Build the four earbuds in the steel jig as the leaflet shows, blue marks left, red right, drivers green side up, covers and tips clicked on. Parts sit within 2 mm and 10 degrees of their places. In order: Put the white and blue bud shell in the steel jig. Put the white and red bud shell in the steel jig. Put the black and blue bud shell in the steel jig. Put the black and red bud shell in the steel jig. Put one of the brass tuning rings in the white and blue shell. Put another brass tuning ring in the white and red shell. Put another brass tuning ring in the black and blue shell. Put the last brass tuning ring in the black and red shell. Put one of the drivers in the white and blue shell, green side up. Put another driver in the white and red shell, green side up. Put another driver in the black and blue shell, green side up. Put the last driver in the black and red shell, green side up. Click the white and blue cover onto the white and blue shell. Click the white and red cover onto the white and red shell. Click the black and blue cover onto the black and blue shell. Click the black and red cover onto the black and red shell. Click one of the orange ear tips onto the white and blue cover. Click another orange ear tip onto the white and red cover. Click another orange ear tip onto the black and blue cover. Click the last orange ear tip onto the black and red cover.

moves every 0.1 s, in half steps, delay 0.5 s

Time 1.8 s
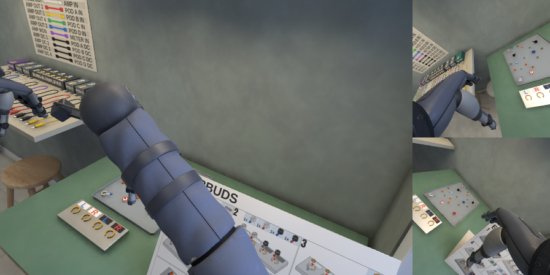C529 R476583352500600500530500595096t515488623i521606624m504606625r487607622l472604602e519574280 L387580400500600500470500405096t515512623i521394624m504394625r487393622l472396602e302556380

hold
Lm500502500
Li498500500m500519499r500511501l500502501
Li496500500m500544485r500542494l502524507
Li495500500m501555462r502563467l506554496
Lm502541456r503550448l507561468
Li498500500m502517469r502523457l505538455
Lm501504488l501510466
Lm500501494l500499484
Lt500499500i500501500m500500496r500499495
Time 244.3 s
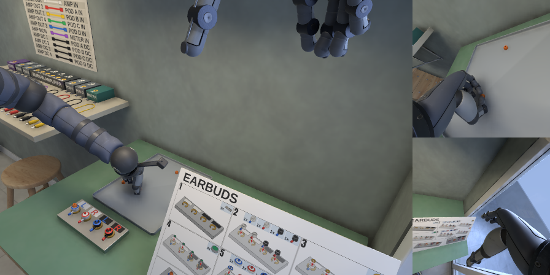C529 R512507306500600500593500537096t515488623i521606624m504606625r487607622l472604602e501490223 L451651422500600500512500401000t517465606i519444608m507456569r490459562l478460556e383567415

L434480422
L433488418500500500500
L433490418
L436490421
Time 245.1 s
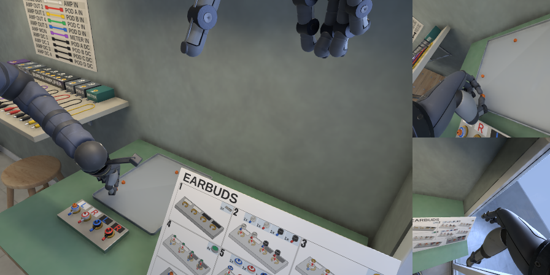C529 R512507306500600500593500537096t515488623i521606624m504606625r487607622l472604602e501490223 L435638403500600500512500401000t517465606i519444608m507456569r490459562l478460556e374560417

L494512492
L497506497
L500502500
hold
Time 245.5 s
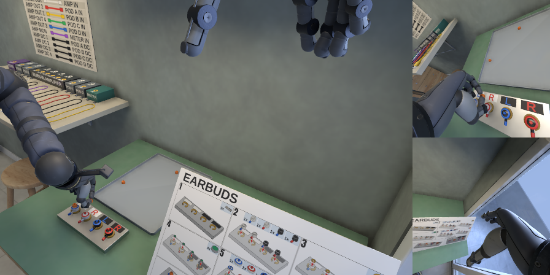C529 R512507306500600500593500537096t515488623i521606624m504606625r487607622l472604602e501490223 L422636387500600500512500401000t517465606i519444608m507456569r490459562l478460556e371564415

hold
hold
hold
hold
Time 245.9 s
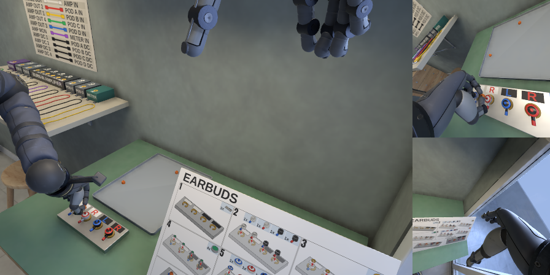C529 R512507306500600500593500537096t515488623i521606624m504606625r487607622l472604602e501490223 L421639386500600500512500401000t517465606i519444608m507456569r490459562l478460556e371565414

hold
L499508498
L499514498
L499514498
L500510500
L500508500
L500506500
L500504500
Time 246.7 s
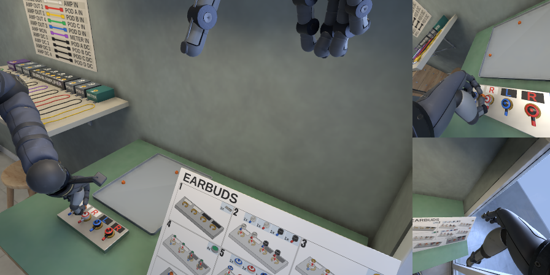C529 R512507306500600500593500537096t515488623i521606624m504606625r487607622l472604602e501490223 L421640385500600500512500401000t517465606i519444608m507456569r490459562l478460556e371566414

L500504500
L500504500
hold
hold
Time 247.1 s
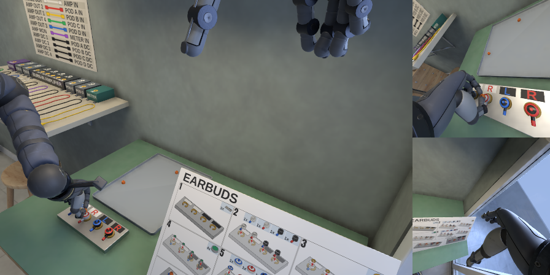C529 R512507306500600500593500537096t515488623i521606624m504606625r487607622l472604602e501490223 L421642386500600500512500401000t517465606i519444608m507456569r490459562l478460556e371566414

Lt501497499i501503499
Lt501494497i501506497m500500499r500500499l500500499
L500504500t501490496i501509496m500500497r500499498l500500498
L500506500t501488494i502511494r500500497
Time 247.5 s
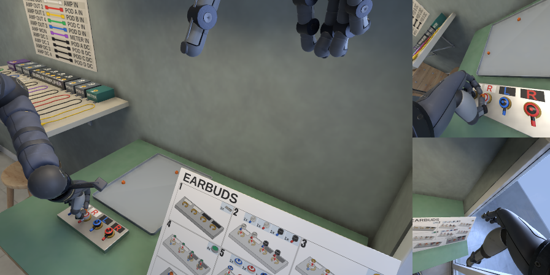C529 R512507306500600500593500537096t515488623i521606624m504606625r487607622l472604602e501490223 L421642386500600500512500401001t517466606i519444608m507456569r490459562l478460556e371567413

L499508498m500500497r500500497l501499498
L499510498m500500497r499499497l501499498
L500514500l500499498
L500518500m500499498
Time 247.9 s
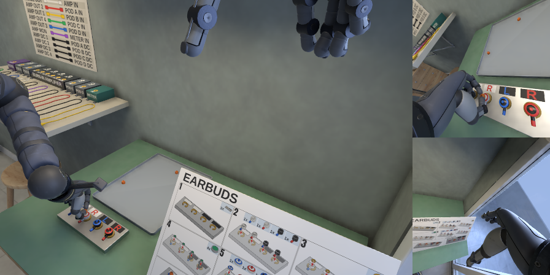C529 R512507306500600500593500537096t515488623i521606624m504606625r487607622l472604602e501490223 L421643386500600500512500401001t517466606i519444608m507456569r490459561l478460555e371567413

L500518500
hold
L498512501
L498510501
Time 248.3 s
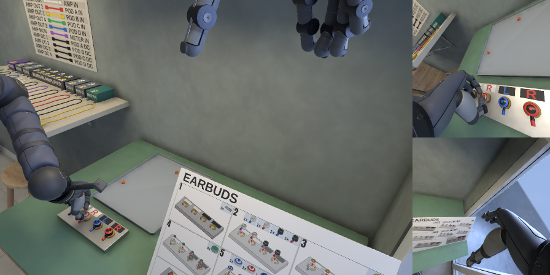C529 R512507306500600500593500537096t515488623i521606624m504606625r487607622l472604602e501490223 L421643385500600500512500401001t517465606i519443608m507456564r490458557l479459552e372567413

L498504501
L498498501
hold
L500500500
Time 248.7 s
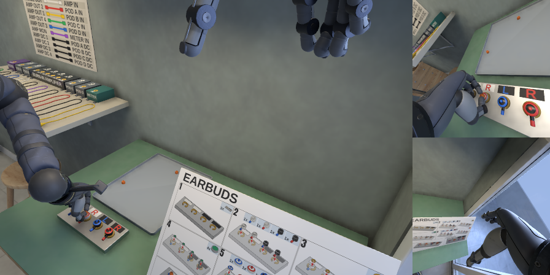C529 R512507305500600500593500537096t515488623i521606624m504606625r487607622l472604602e501490223 L421644385501600500512500401001t517465605i519443608m507455563r490458557l478458552e372568413

hold
hold
L500500500t501492496i502509495r500499499l500500499
Lt500497499i500503499r500500499l500500499
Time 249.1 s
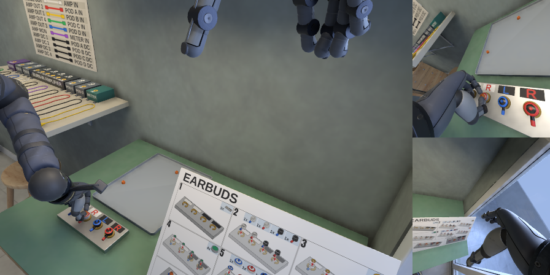C529 R513507306500600500593500537096t515488623i521606624m504606625r487607622l472604602e501490223 L421644386500600500512500401001t517465606i519443608m507455563r490458557l478458552e371567413

Lt500501500i500499500r500501500l500500501
Lt500503500i499498500r500500501l500500501
Lt500504500i500496500
Li499495500m500500501r500500501
